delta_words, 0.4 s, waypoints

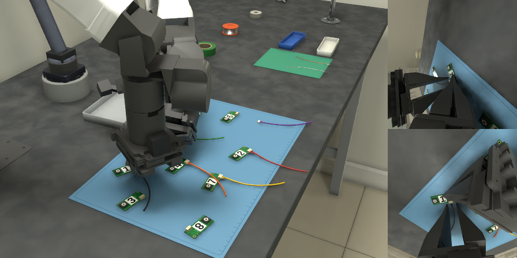R -96 456 596, 0 100 0, 86 0 51, 18. L -113 456 620, -27 61 -74, 14 79 60, 0. Camera 468, 0 54 84, 100 1 0

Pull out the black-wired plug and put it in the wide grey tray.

R left 2 away 3 tipaway 1 tipleft 1 L right 0
